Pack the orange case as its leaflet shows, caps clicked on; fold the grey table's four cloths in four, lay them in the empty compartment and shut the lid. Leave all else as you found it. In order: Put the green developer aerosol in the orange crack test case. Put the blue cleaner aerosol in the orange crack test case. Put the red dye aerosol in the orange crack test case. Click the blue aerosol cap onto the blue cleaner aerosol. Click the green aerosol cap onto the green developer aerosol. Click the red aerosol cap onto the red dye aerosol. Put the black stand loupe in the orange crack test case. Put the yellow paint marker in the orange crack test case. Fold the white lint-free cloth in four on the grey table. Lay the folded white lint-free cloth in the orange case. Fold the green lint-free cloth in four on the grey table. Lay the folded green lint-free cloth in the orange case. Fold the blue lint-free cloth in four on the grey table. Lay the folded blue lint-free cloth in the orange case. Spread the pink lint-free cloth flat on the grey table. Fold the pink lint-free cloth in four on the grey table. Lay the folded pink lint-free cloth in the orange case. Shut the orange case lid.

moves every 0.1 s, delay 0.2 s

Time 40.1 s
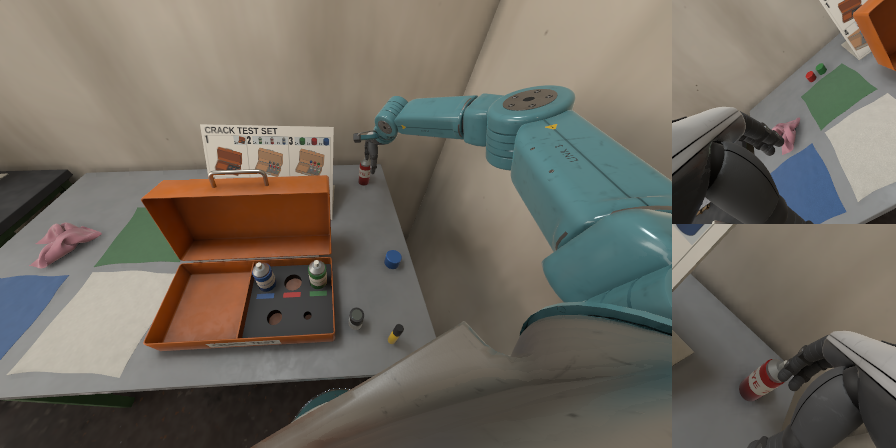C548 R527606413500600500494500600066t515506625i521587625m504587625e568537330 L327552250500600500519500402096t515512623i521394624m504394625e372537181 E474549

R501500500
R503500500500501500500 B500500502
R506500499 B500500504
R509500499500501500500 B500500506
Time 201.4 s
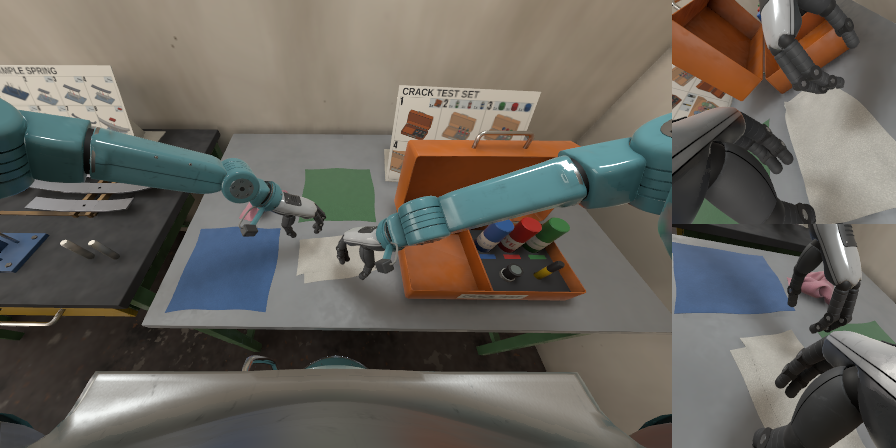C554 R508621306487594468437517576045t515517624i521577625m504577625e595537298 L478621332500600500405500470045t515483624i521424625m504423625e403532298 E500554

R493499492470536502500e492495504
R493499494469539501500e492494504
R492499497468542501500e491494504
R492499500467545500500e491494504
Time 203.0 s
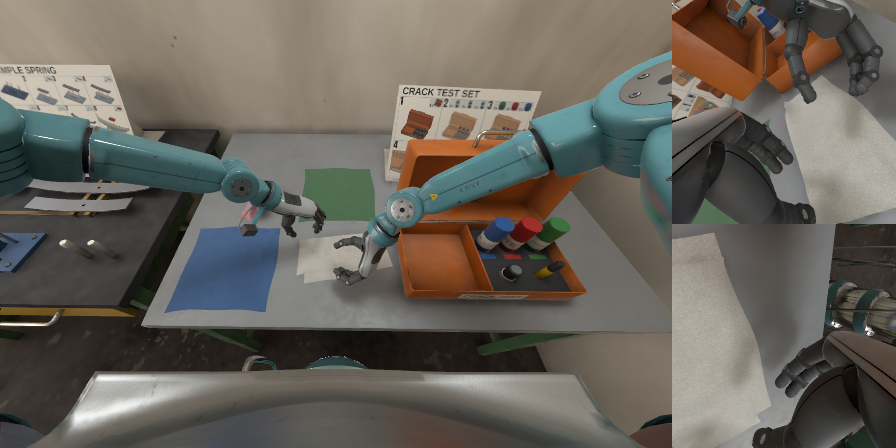C554 R501623313431562537504554416045t515517624i521577625m504577625e581528304 L478621332500600500405500470045t515483624i521424625m504423625e403531298 E500554

R503501504471545493500
R502501503473543494500
R501500503475540494500
R500498502477537495500
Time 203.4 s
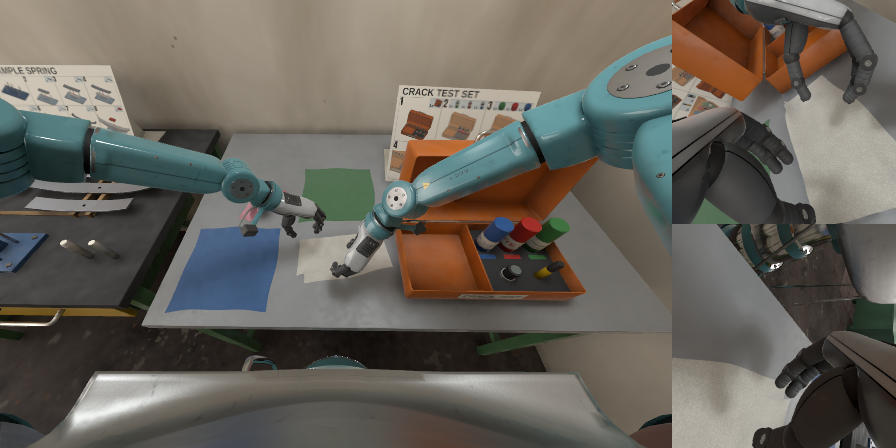C554 R504625316468586539447518417045t515517624i521577625m504577625e577526305 L478621332500600500405500470045t515483624i521424625m504423625e403532298 E500554

R498498503479534496500
R498498503482530497500
R498498503484525498500
R498498503487521498500
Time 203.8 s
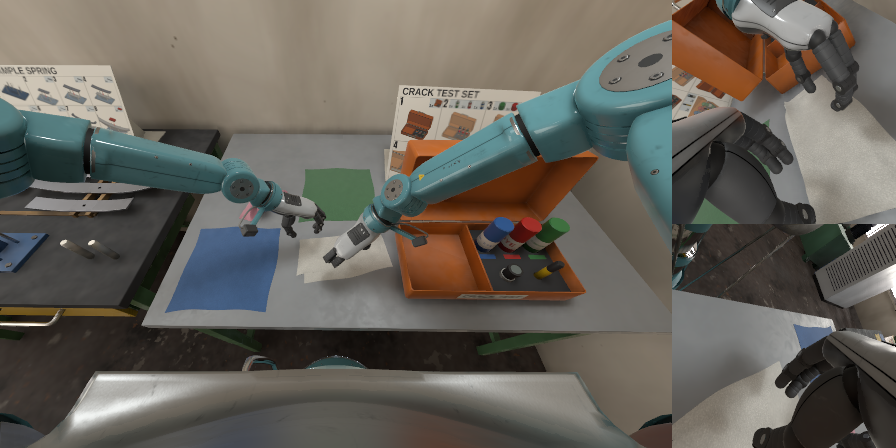C554 R505625316491598520412501453045t515517624i521577625m504577625e574524305 L478621332500600500405500470045t515483624i521424625m504423625e403532298 E500554

R498498503490518498500
R498498502492514499500
R499499501495509500500
R500500500497504500500
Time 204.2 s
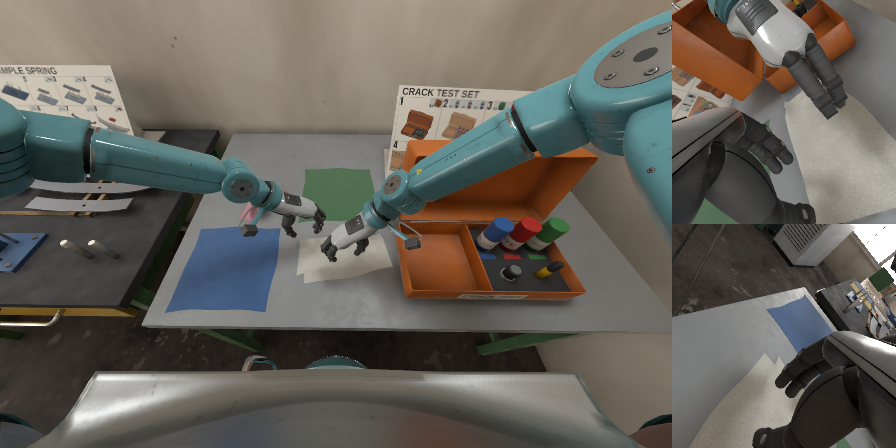C554 R504624317497600503402498482045t515517624i521577625m504577625e572522305 L478621332500600500405500470045t515483624i521424625m504423625e403532298 E500554

R500500500
hold
hold
R500502500 L504502501500501500500
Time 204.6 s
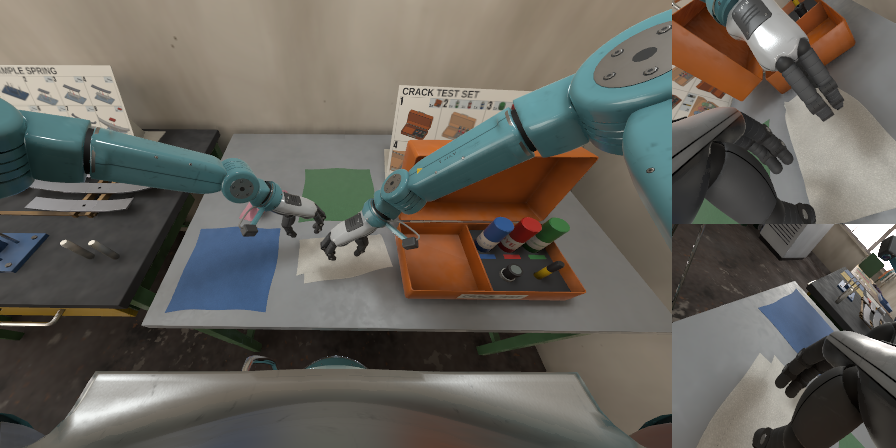C554 R504624317497600499401497487045t515517624i521577625m504577625e571522305 L478621332500600500405500470045t515483624i521424625m504423625e403532298 E500554

R500504500 L508503501
R500506500 L513505502500502499500
R500508500 L516507502500504499500
R500509500 L518509502500504500500
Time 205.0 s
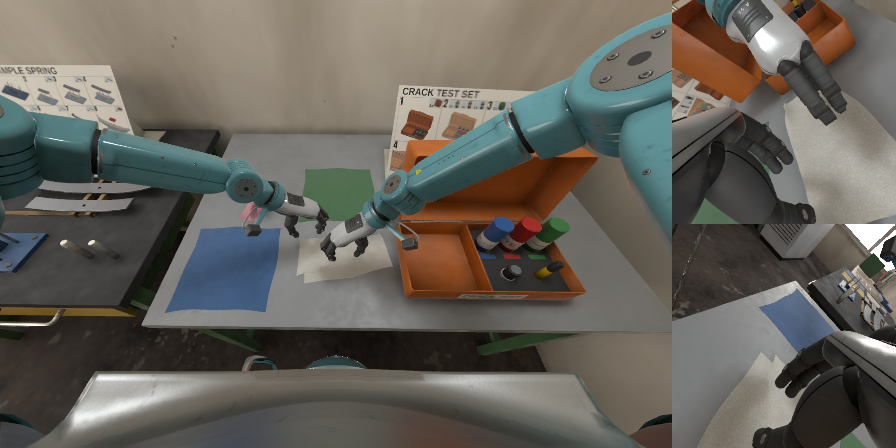C554 R504625317497600499401497487045t515517624i521577625m504577625e571523305 L480622332500600500404500471045t515483624i521424625m504423625e405532299 E500554

R500509500 L520509503500504500500
R500509500 L521508503500505499500
R500510500 L520508503500505499500e517512506
R500510500 L520509503501504499500e519511506
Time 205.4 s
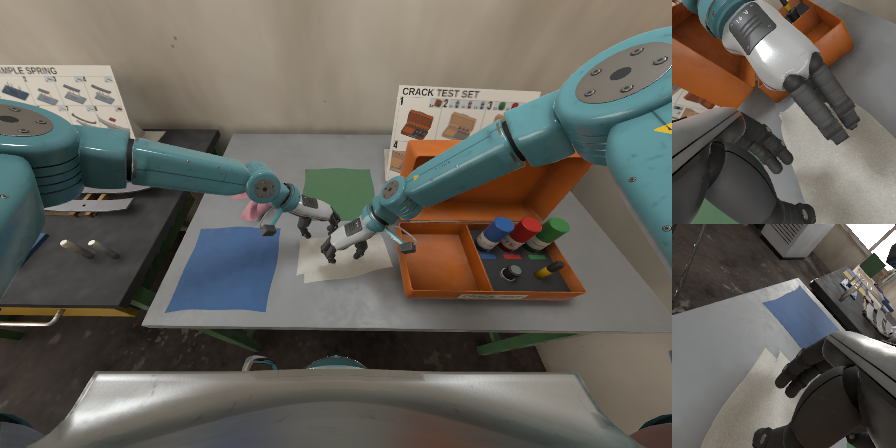C554 R504629317497600499401497487045t515517624i521577625m504577625e571526306 L488625333501600500403501477045t515483624i521424625m504423625e410538301 E500554

R500510500 L521509503501504500500
R500509500 L520510503500504500500
R500509500 L518512502500504499500
R500509500 L512515501501503499500
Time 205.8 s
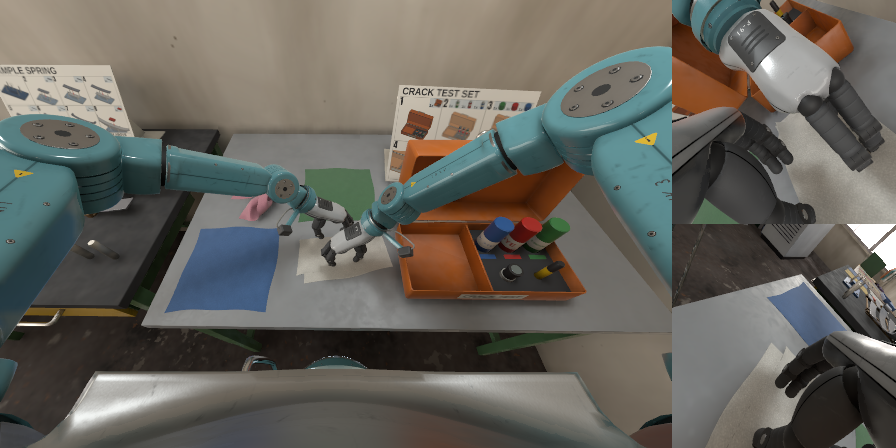C554 R504633317497600499401497487045t515517624i521577625m504577625e571530306 L497629335501600500401501484045t515483624i521424625m504423625e417543303 E500554

R500509500 L507516500
R500506500 L503514500500500500500
R500505500 L501511500
L500507500
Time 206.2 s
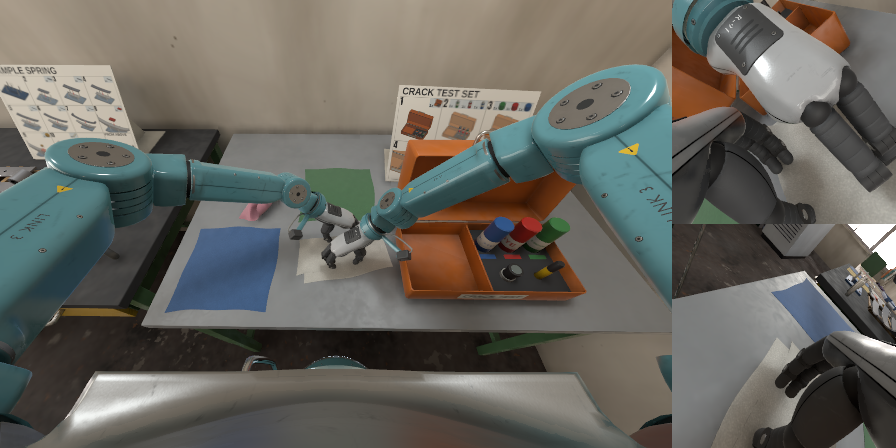C554 R504636317497600499401497487045t515517624i521577625m504577625e570533306 L502635335502600500401502487045t515483624i521424625m504423625e423551303 E500554

hold
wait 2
R500501500
R500502500 L500502500
R500502500
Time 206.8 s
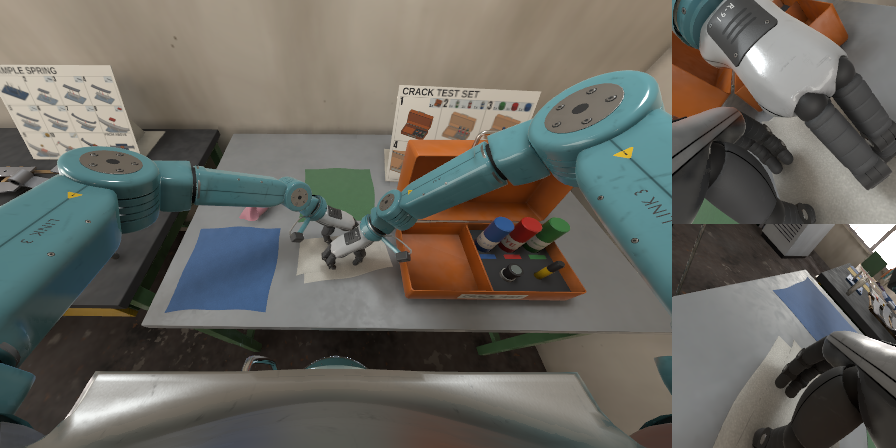C554 R504637317497600500401497487045t515517624i521577625m504577625e570534306 L502637335502600500401502487045t515483624i521424625m504423625e424554303 E500554

R500502500 L500503500
R500502500 L500502500
R500502500 L500502500
L500501500
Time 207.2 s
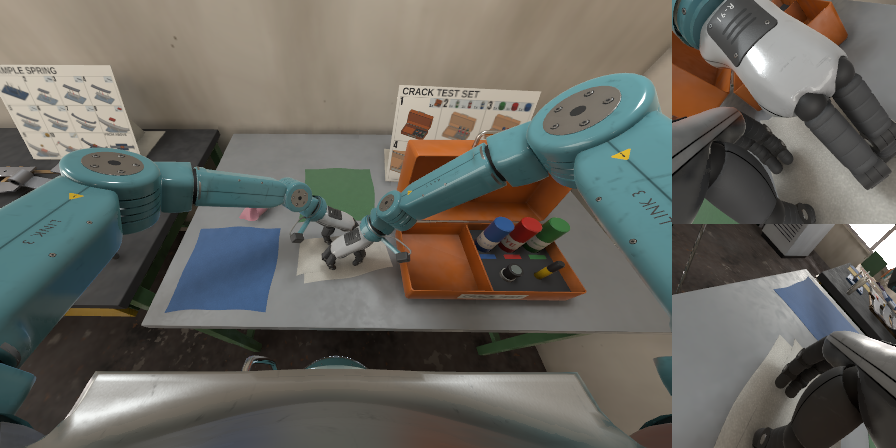C554 R504638317497600500401497487045t515517624i521577625m504577625e570535306 L502638335502600500401502487045t515483624i521424625m504423625e424554303 E500554

R500501500
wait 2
R500501500
Rt500503500i500497500m500498500 L500501500t500498500i500502500m500502500
Rt501505500i500498500m500499500 Lt501491499i500504499
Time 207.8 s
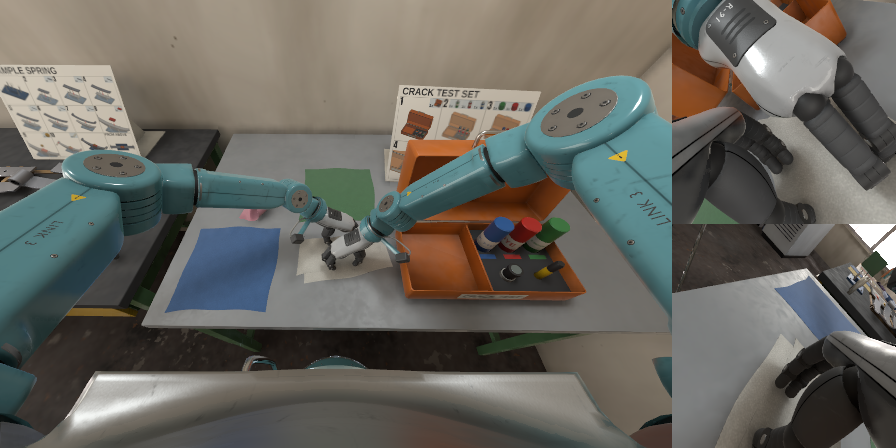C554 R504639317498600500401497487045t515517624i521577625m504577625e570536306 L502639335502600500401502487045t515483624i521424625m504423625e424555303 E500554

Rt501514498i500492499m500496499 Lt501483498i500509499m500505499
Rt500503500i500498500m500499500 Lt502479496i500512498m500506499
Rt501509498i500493499m500495499 Lt501481495i499512498m500508498
R500501500t500497501i500501501m500501501 Lt501489497i499509498m500507499
R500501500t500508499i500494499m500497500 Lt500498500i500503500
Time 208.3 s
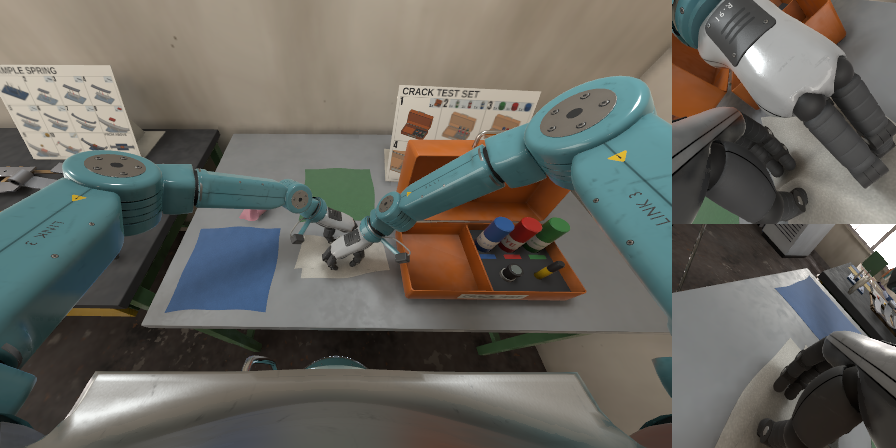C554 R504639317498600500401498487033t515525623i521572625m505574625e570536306 L502639335502600500401502487018t516465622i521434624m504429624e424555303 E500554

R500500500500500501500t501519495i500488497m500494498 Lt499504502i500499501m500502501
Rt503529490i500480494m500489497
Rt503524491i499484495m500490497 L500500500500500499500t499504502i500499501m500501501
Ri499489496m500492498 Lt500501501i500501500m500502500
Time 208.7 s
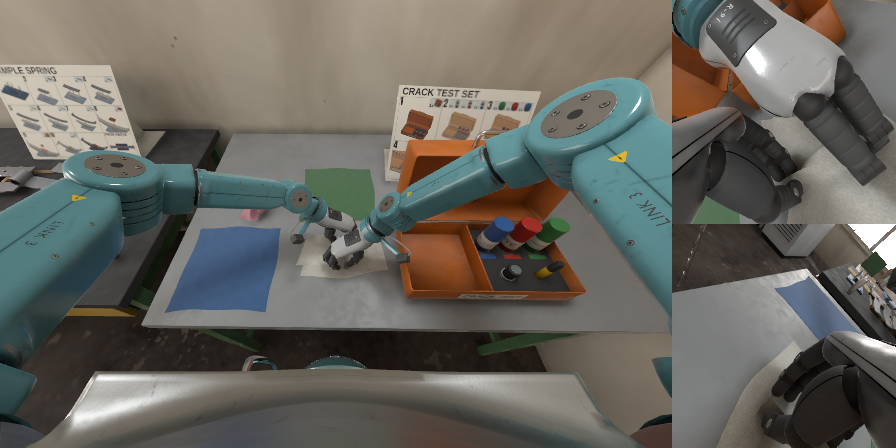C554 R504639317497600500401497487012t516538621i521562623m505569624e570536306 L502639335502600500401502487010t516461621i521439624m504434624e424555303 E500554

Rt501510496i499489497m500495499 Lt500498500i500503500m500503500
R500500500500500501500t501506499i500491498m500498501 Lt500498500i500502500
Rt501501501i500495499m500500502 Lt500500501
R500501500t500499502i500496500 Lt499502501i500499501
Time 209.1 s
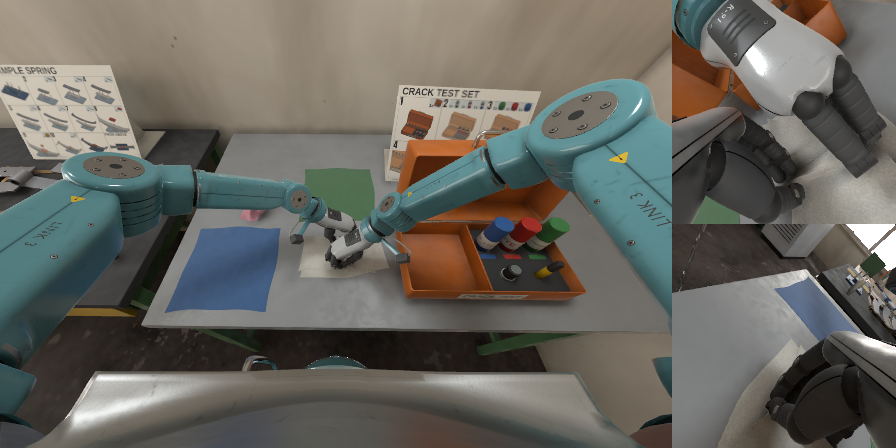C554 R504639317496600500401496487000t516547619i520557623m505559622e571536306 L502639335503600500401503487009t516463622i520440624m504436625e424555303 E500554

Rt500496502i500497500 Lt499503501
Rt500495502i500499500m500500501
Rt500496502
Rt500495502i500501501m500501501 Li501499500
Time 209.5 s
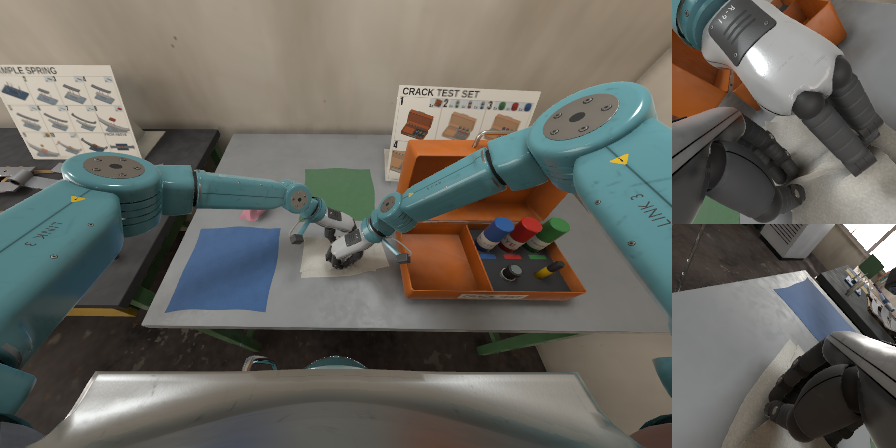C554 R504639317496600500401496487000t516543621i521556624m505560623e571537306 L502639335503600500401503487011t515464623i520439625m504437625e424555303 E500554

Ri500502501 Lt500501500
Rt500497501
Rt500497501 Lt500502500
Rt500497501
Rt500497501 Lm500500501
hold
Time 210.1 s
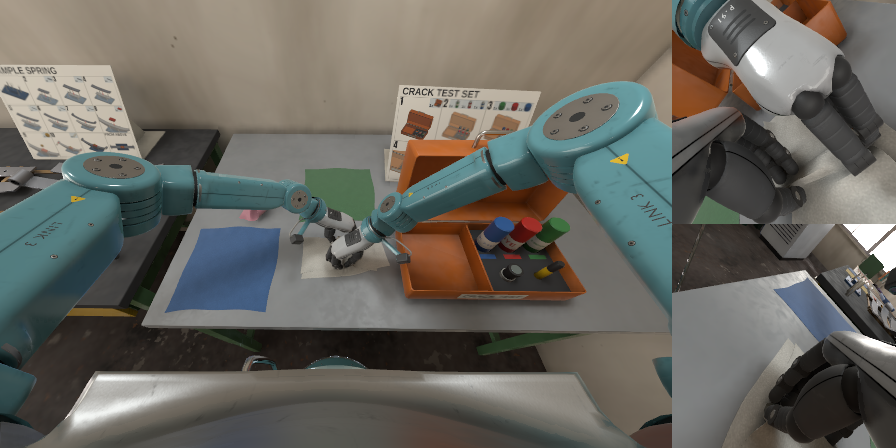C554 R504639317496600500401496487005t515539623i521558625m504560624e571537306 L502639335503600500401503487014t515466624i521438625m504437625e424555303 E500554

Rt500497501
hold
Lt500500501
Ri501501501
R500501500
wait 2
Rm500501501 Lt501493498i499504499m500503499
Rt500496501i500501500 L500501501500500499500t502482494i499511497m500506498
Rt500490501i500507500m500505501 Lt503473488i499517493m500510496
Rt500494501i500503500m500501500 L499501500500500499500t503475488i499516493m500509496
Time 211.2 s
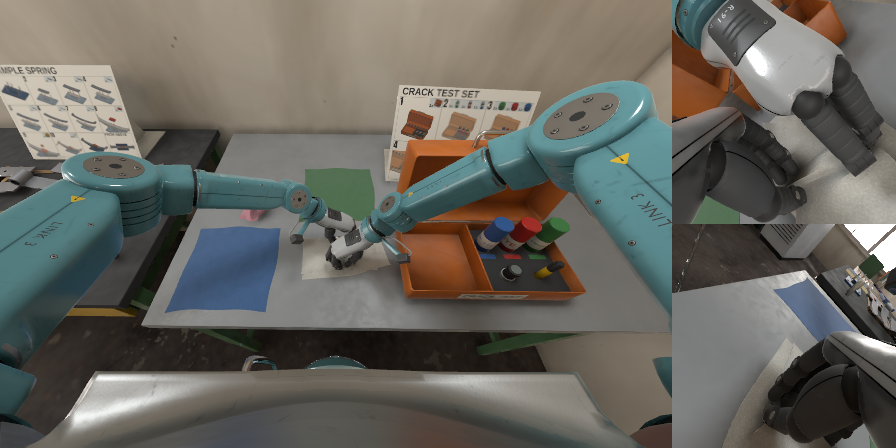C554 R504639317496600500401496487007t515538624i521559626m504561625e571537306 L502639335503600500401503487009t516464624i521440624m504439625e424555303 E500554

Rt500488501i500508500m500506500
R500501500500500499500t500493501i500502500m499503500
Rt500486500i500507500m499509500 L500501501500500499500t503478489i500516493m501507497
Rt500492500i500501500m500502500 Li500517493
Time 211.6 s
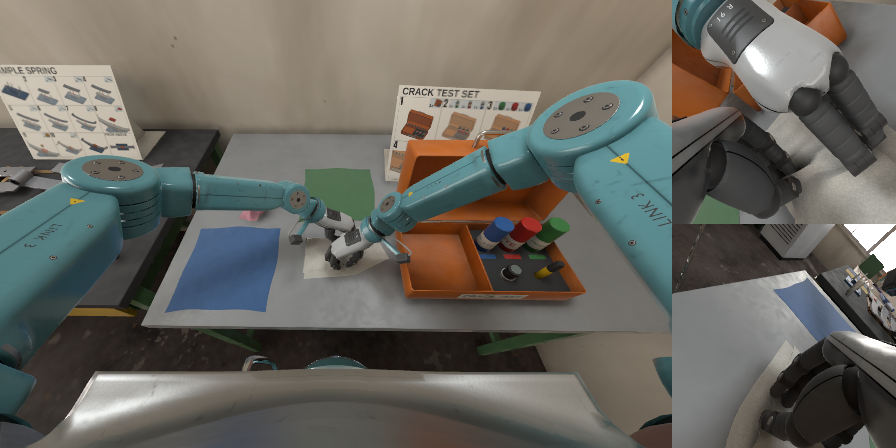C554 R504639317496600500401496487019t515531624i521565625m504565625e571537306 L502639335504600500401504487000t516457622i520444624m504443623e423556302 E500554

Rt501487500i500506500m500506500 Lt503477489
Rt501492500i500503500m500501500
Rt502487500i500508500m500507500 Li501518493
R500502500500500499500t502492500i500503500m500503500 Lm500507497
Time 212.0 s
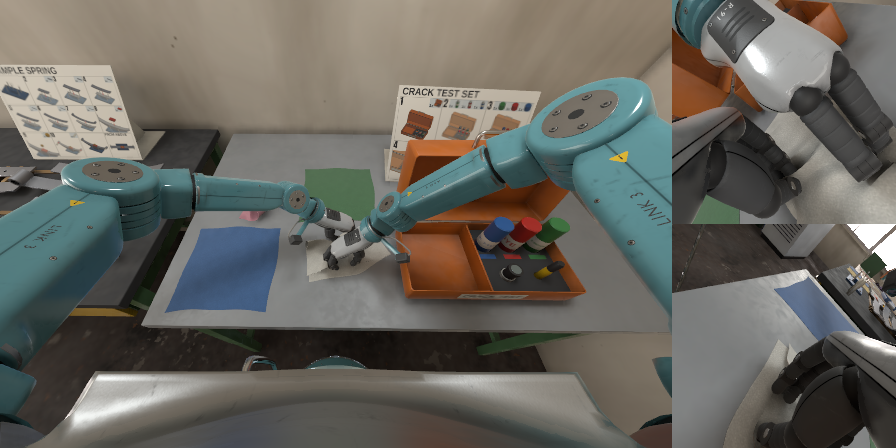C554 R504639317497600500401497487034t514521624i521570626m504571625e571536306 L502639335505600500401505487000t516457622i519443624m505444623e422557302 E500554

Rt502490500i500506500m500506500 Lt503476488
R501501500500500500500t503492500 Li499518492
R501501500t503494500 Lm500508498
Rt503497500 Lm500508497
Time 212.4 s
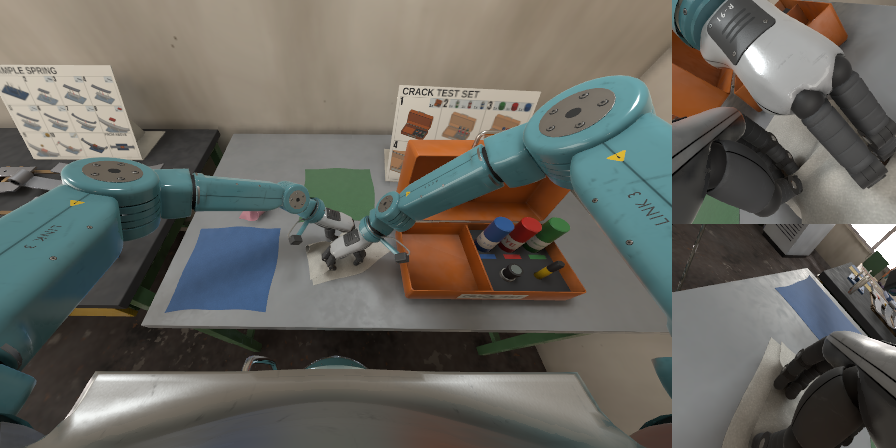C554 R504639317498600500401498487049t514512624i522576626m504576625e570536307 L502639335505600500401505487000t517457622i522444625m504444623e423557302 E500554

Rt502500500 Lt502476488
Rt501506501i499496500m500498500 Li493515493m501508497
Rt500514500i499492499m500496499
Rt501521498i499488498m500494499 Li494516493
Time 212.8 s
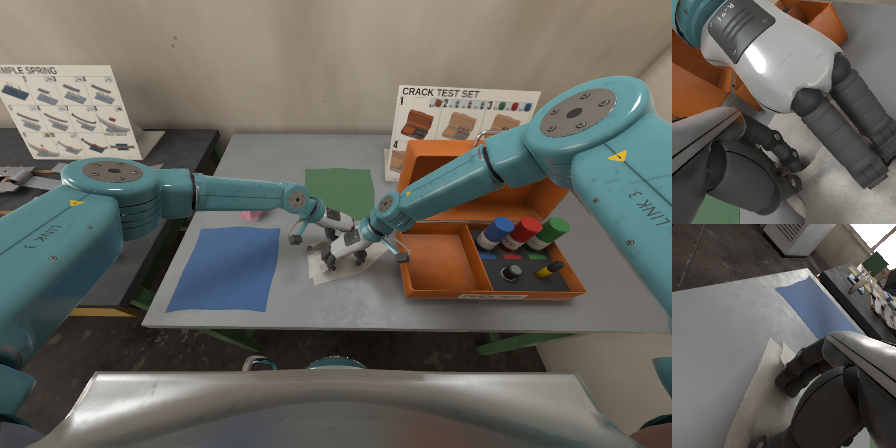C554 R504639317498600500401498487054t515509624i522578626m504578625e570536306 L502639335505600500401505487000t517455622i527446624m504446624e423557302 E500554

Rm500494499 Lt503477488i496518492m501508496
Rt500495501i501508501m500504501 Lt503476488
Rt499486502 L500501499
Rt499484502 Li499519491
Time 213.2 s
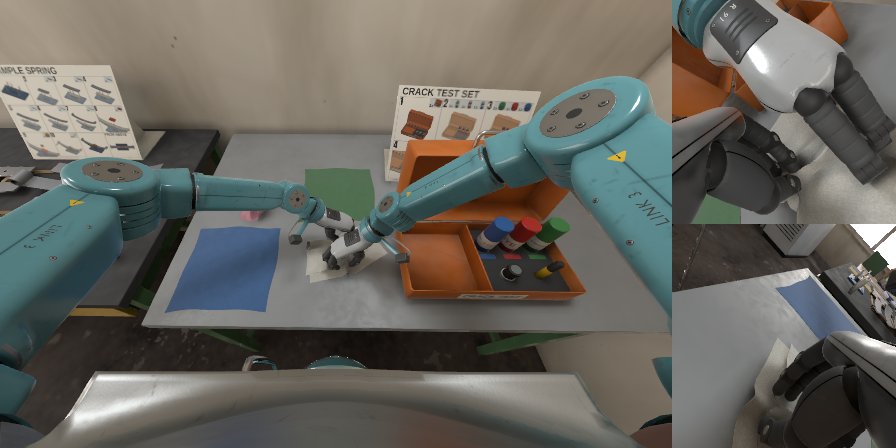C554 R504639317498600500401498487026t516528622i520566624m504572624e570536306 L502639335505600500401505487000t515455622i522445625m504446624e422557302 E500554

Rt499488501 Li500520491
Rt500492500
hold
Rt501497500 Lt504476487m501509496
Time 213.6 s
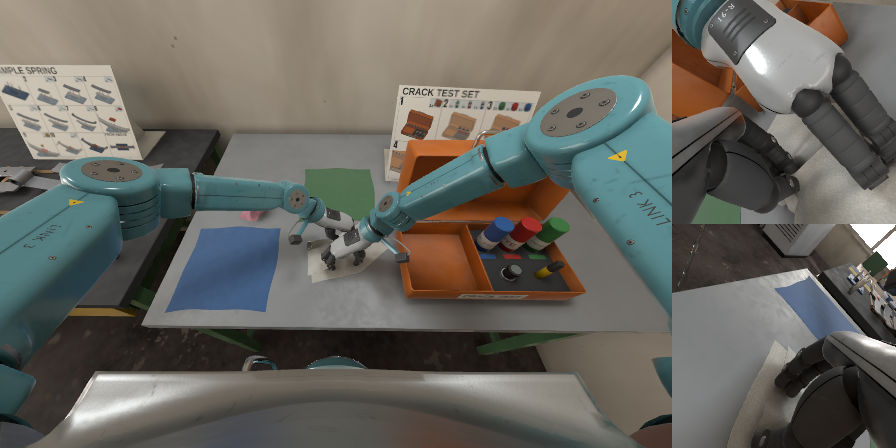C554 R504639317498600500401498487050t514513625i522578626m504578626e570536307 L502639335505600500401505487000t515454622i521445625m504446624e422556302 E500554

Rt501499500
Ri500501500m500501500
R500500500t501500500 L500501500
R500499500t502501500 L500500500
R500497500 L500498500
R500494500t501502500 L500496500
R501492500t500503500 L502495500
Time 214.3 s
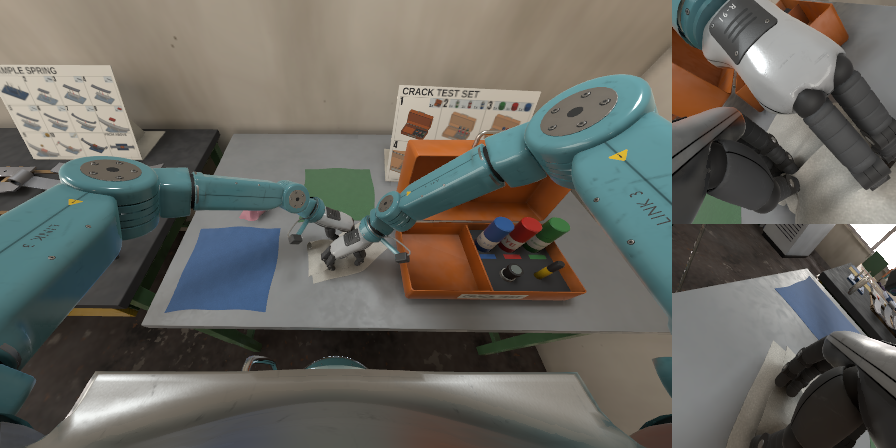C554 R504638317498600500401498487053t515511624i522579626m504579626e570535306 L502638335505600500401505487000t515454622i521445625m504446624e422556302 E500554

R502491500 L503495500500499500500
R504492501500499500500 L504494500
R506494501500498500500 L504494500500499501500
R507495501500497500500 L505495501e507490504
